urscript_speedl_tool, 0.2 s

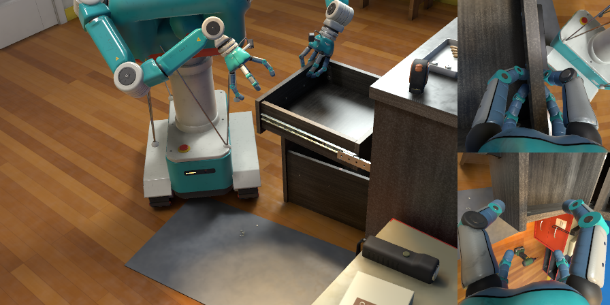R 3 914 1537, 54 77 -33, 3 -41 -91, 102, tips 0 -58 123, 58 0 123, 0 58 123, -58 0 123. L 179 984 1712, -52 79 -33, -85 -52 9, 21, tips 0 17 122, 17 0 123, 0 -17 123, -17 0 122. Camera 1508, -5 60 80, 100 9 0

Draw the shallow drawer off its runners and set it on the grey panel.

speedl(in_tool([0.000, 0.000, 0.000, 0.00, 0.00, 0.00]), a=5) # right
rq_move(48) # right
set_thumb([0.000, 0.000, 0.000]) # right
set_index([0.000, 0.000, 0.000]) # right
set_middle([0.000, 0.000, 0.000]) # right
set_ring([0.000, 0.000, 0.000]) # right
speedl(in_tool([0.000, 0.000, 0.000, 0.00, 0.00, 0.00]), a=5) # left
rq_move(243) # left
set_thumb([0.000, 0.000, 0.000]) # left
set_index([0.000, 0.000, 0.000]) # left
set_middle([0.000, 0.000, 0.000]) # left
set_ring([0.000, 0.000, 0.000]) # left
